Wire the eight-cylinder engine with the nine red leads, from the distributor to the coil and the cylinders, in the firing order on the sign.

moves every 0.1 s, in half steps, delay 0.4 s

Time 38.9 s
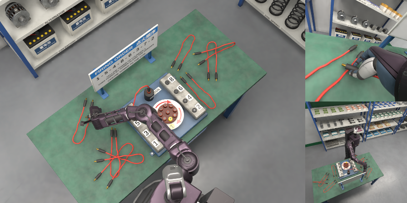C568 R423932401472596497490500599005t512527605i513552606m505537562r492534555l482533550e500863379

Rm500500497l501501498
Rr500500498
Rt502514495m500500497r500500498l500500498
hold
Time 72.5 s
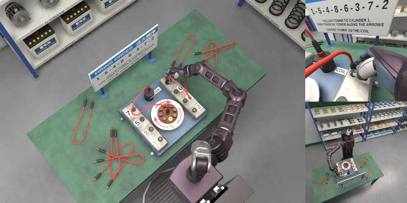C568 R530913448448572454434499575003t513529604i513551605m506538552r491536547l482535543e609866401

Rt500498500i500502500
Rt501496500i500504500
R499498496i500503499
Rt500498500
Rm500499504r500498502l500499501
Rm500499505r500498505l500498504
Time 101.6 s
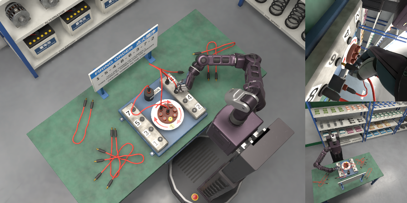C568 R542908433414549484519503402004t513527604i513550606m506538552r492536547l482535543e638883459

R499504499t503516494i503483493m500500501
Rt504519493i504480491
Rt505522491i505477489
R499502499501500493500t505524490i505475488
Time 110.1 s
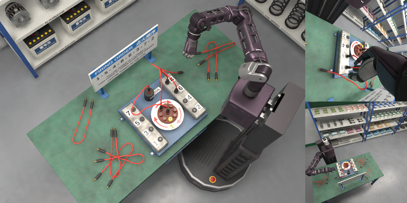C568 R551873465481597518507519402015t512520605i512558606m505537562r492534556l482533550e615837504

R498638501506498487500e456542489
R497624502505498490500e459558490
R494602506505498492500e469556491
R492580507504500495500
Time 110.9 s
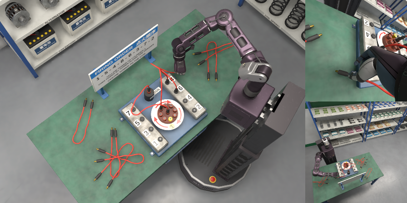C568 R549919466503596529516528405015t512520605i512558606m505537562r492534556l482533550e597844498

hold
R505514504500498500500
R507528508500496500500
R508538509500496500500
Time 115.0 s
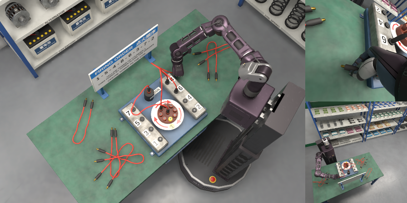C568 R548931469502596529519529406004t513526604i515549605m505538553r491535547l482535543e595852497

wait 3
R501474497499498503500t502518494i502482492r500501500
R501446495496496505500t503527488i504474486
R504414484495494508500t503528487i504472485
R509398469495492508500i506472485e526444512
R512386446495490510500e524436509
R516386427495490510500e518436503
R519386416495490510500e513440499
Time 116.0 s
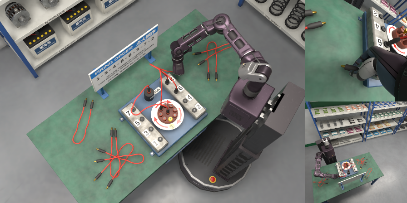C568 R548923468499596527520527406004t512527604i514549605m505538553r492536547l482535543e598848498

R521388415495490510500e508440493
R518388414493490511500e506442491
R516390411489488513500e502444487
R511394407485484518500e498452485
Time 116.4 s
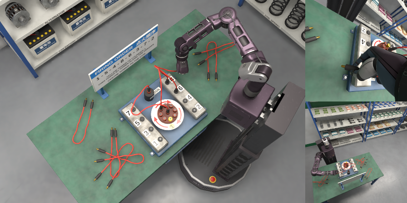C568 R550902457490597524524526406003t512528604i513549605m505538553r492536547l482535543e601836499

R503406405481478526500e496462486
R492434414475472532500
R479468431469466538500
R467506450466466540500
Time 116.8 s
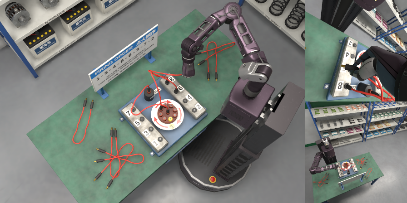C568 R553881440479596517529523407003t512528604i513549605m505538553r492536547l482535543e602825497

R459534467464466541500
R453554477463468539500
R448566480460470538500e496620512
R442574477460472534500e489624497
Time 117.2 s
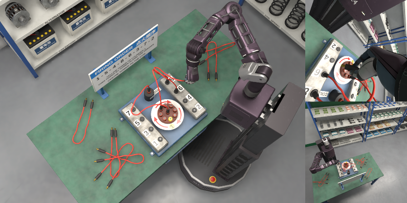C568 R550872426456590493544515411003t512528604i513549605m505538553r492536547l482535543e600828497

R439576469462474530500
R439572462472482524500
R445564459482488516500
R454552460492494510500
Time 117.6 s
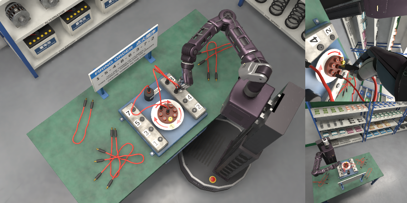C568 R540883421441571462558505419003t512528604i513549605m505538553r492536547l482535543e599850499

R465542465494496506500t504528487i506471484
R479526477
hold
hold
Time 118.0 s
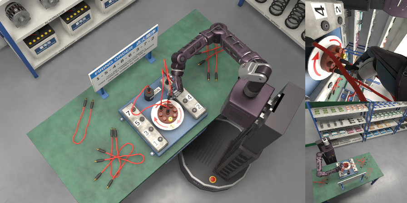C568 R529896413438557446566500425003t512528604i513549605m505538553r492536547l482535543e592867492

hold
hold
hold
hold
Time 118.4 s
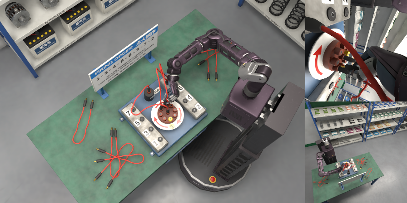C568 R526899411438556445566500425003t512528604i513549605m505538553r492536547l482535543e590870489

R499502498503500493500
R500504496505500485500e486480497
R499504494507500481500
R500504496507500481500
hold
R501502497501500495500
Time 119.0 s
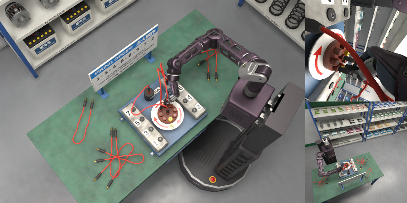C568 R526899411439558446566499425003t512528604i513549605m505538553r492536547l482535543e589869489

R501500497
hold
hold
R501506497
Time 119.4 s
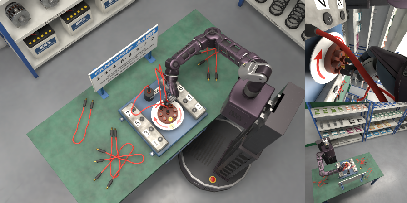C568 R526900410445565448566495425003t512528604i513549605m505538553r492536547l482535543e586867488

R501514497
R501518497
R501516497
R501510497
hold
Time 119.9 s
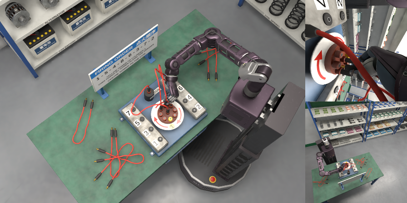C568 R526901410445565448566495425003t512528604i513549605m505538553r492536547l482535543e586867488

hold
hold
hold
R498504497504500495500
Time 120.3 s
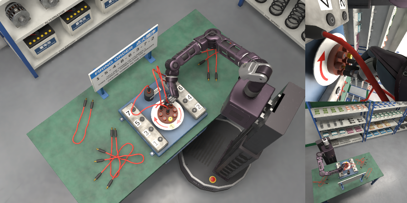C568 R527903410445565448566495425003t511528604i513549605m505538553r492536547l482535543e587869488

R496508498508500490500t505526489i506472486
R495514499508500490500t505525489i505473486
R495520499508498493500
R494522501t504524490i505474487
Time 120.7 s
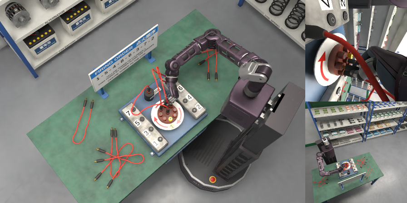C568 R527903410446566448566495425003t511528604i513549605m505538553r492536547l482535543e586868488

R495526503
R495526503t505523491
Ri505474488
hold
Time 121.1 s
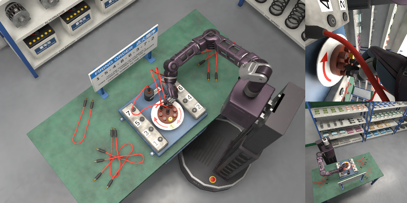C568 R526905410449570450566495425003t510528603i513550606m505538553r492536547l482535543e584867486

hold
R498504497
R500492493
R499492491
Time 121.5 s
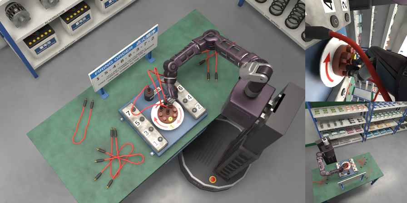C568 R526906411449570450566495425003t509529603i513550606m505538553r492536547l482535543e584868486

hold
R500496496500500500500
hold
hold
Rt503522491i504477489
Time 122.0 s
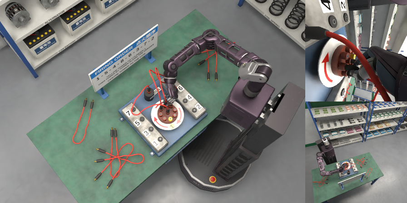C568 R526905410449571451566495425003t512527604i513549606m505538553r492536547l482535543e584867486

Rt502512496i502488495m500500503r500500502l501498502
Rt501501500i500501499m500498506r500499503l501498505
Rt500497500i499506499m500499508r500498507l501498506
Rt500497500i499506499
Rt499497500i498506500m500500504l500500504
Ri499502500r500500502
R501502497t500499500
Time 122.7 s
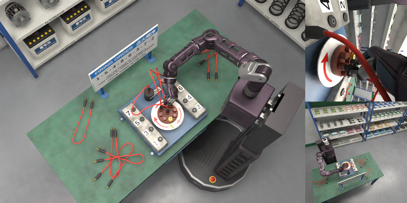C568 R526905410449571451566495425005t513526604i514551606m505537557r492535550l482533546e584867486

R508492505i500499500e505486509
R521472515502504499500t500501500
R535448528503506498500
R545428536504508495500l500500499
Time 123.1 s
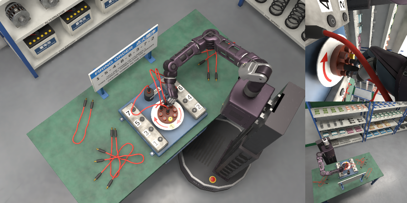C568 R526905410449571451566495425011t513523604i512556605m506536562r492534555l482533551e584867486

R544408534505510492500t500497500i500503500e545434543
R538390528506516491500t500496500e537416534
R528374518509520488500
R520362509510524485500e521392511
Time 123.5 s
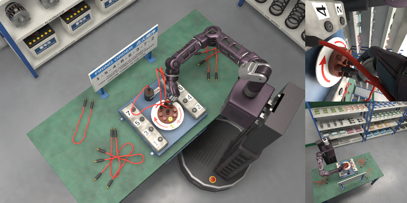C568 R530898414449572453564495423010t513524604i512555605m506536562r492534555l482533551e589861492

R519360507511530479500e523384503
R525366515513538476500e530382496
R537386527513544471500e548396499
R551414537512550467500
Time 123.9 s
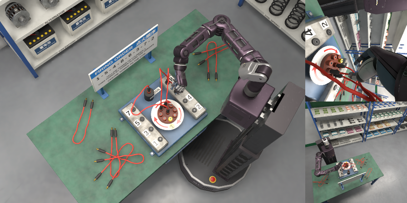C568 R537877420449577462555495416014t513520604i513558605m506536562r492534555l482533550e595843497

R560448545509552464500
R563474550506554464500
R564494555503552463500e583476513
R565508557499552461500e583488513
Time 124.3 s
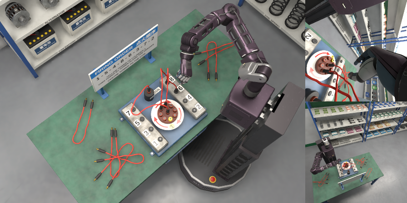C568 R543854425455587481531496405015t513520604i513558605m506536562r492534555l482533550e604823497

R565520557497552460500e584502515
R565532557493554462500e585516516
R562546556492552463500
R558556554488552465500
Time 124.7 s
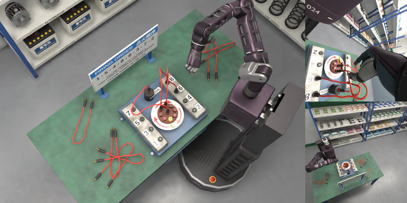C568 R555850436473596498496496400015t513520604i513558605m506536562r492534555l482533550e619817499

R556568553485552467500
R556576553482552466500
R557586552479552469500
R554592551478552471500
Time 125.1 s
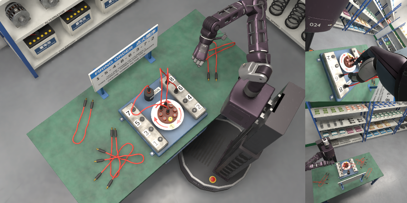C568 R568856447498600498461497408015t513520604i513558605m506536562r492534555l482533550e635822503

R554600551476552475500
R553606549472552477500
R554612551470552478500
R554614551470552481500
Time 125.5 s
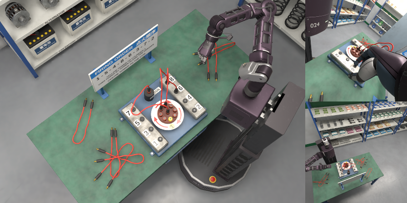C568 R580871457515597482431498427015t513520604i513558605m506536562r492534555l482533550e652836503

R554614551467554485500
R555614548467554488500
R551612542469550491500
R542612531471544494500
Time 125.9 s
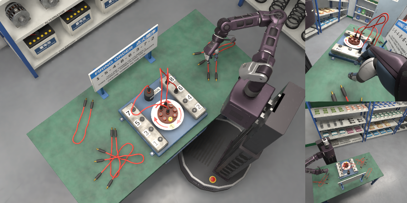C568 R590891466520589458411499455015t513520604i513558605m506536562r492534555l482533550e669848498

R529600513477534497500
R513582499486524499500
R504556491495514499500
hold
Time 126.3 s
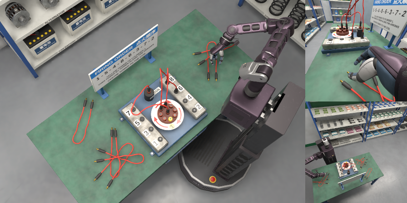C568 R600912474507575435401499488015t513520604i513558605m506536562r492534555l482533550e677851493

R500508496
R499500498500500500500
hold
hold
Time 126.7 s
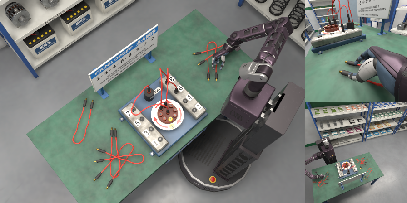C568 R603927474498569427400500503015t513520604i513558605m506536562r492534555l482533550e673852495

R496506486
R496516474497498499500
R498520471496498500500
R499520479
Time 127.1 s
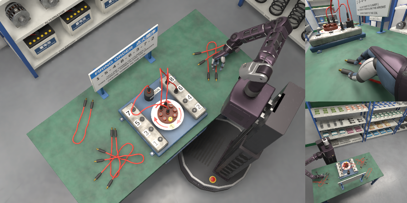C568 R603927474498569427400500504015t513520604i513558605m506536562r492534555l482533550e673852496

R500518484t500502500i500499500e490510503
R500520488498500501500t500504500i500497500e495518503
R499522491t501509498i501493498m500500498r500500499l500500499e498522497
R499520498t500503499i500497499m499500500r500500499l501500500e500522496
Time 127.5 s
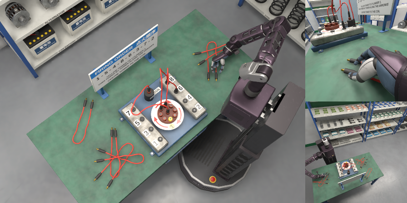C568 R603930470498567426400500503015t513520604i513558605m506536562r492534555l482533550e670853497

R499512498t500499500i500501500m500500501r500500501l501500500
Rr500500501l500500501
Rt500502500i500499500m500501500l499500500
Rt501508498i501493498m500500498r500500498l500500498
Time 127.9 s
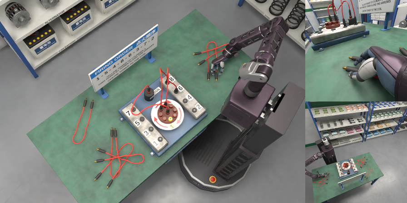C568 R603934468498567425400500502007t513525604i513554604m506536561r492534555l482533550e669856497

Rt501513496i502487496m500500497
Rt499500501i499499501m500500501r500500501l500500501
Rt499500500i500501500m500500501r500500501l500500501
Rt500507499i500495499m500500499r500500499l500500499
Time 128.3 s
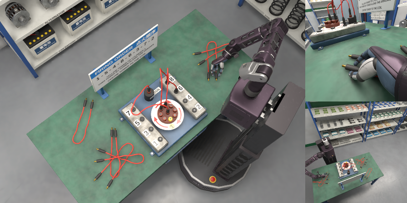C568 R603935469498567425400500503008t513525604i513555605m505537562r492534556l482533550e669857497

Rt501514496i502488496m500500497
Rr500500497
Rm500500497l501500498
Rt501513496r500500498
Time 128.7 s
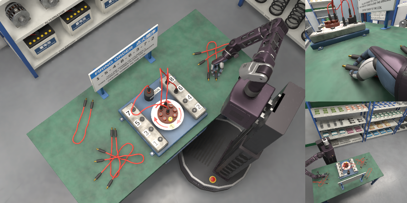C568 R603935469498567425400500503006t513526604i513553604m505536562r492534555l482533550e669857497

Rm500500497r500500498l501501498
Ri502488497r500500498l500500498
R499494498502498499500t502517494i503484495m500500497r500500498l500500498
R498470497504494500500t503525489i504476489r500500498l500500498
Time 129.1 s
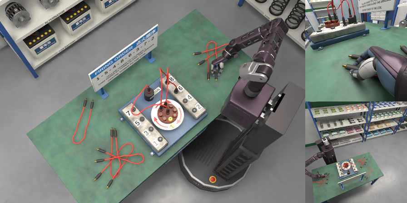C568 R603935469498567425400500503003t513529604i513552604m506537558r492534552l482533547e669857497

R495442496509486499500t503527487i504474487r500501498
R486422488519470500500m500501499l500501499
R478418479527458502500t504527487i504474487m500501499l500501499
R468426470534450505500m500501499r499501499
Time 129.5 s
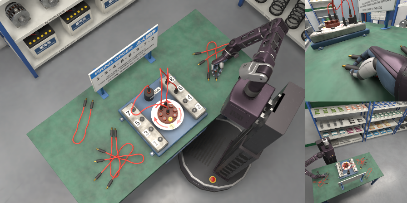C568 R603933468499567426400500501002t513529604i515551605m506537554r492534550l482533545e670856497

R464440468536448509500
R462448465535446511500
R464452464533446515500
R465454462532446518500
